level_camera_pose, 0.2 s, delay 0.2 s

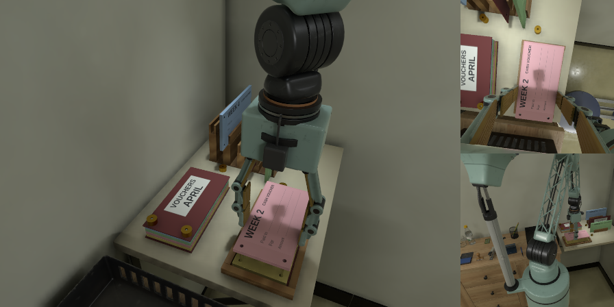R 86 435 401, 0 100 0, 92 0 -39, 104. Camera 510, 0 57 83, 100 -1 0
R522609350500600500592500461104

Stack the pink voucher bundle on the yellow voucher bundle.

R522609350500600500592500461099
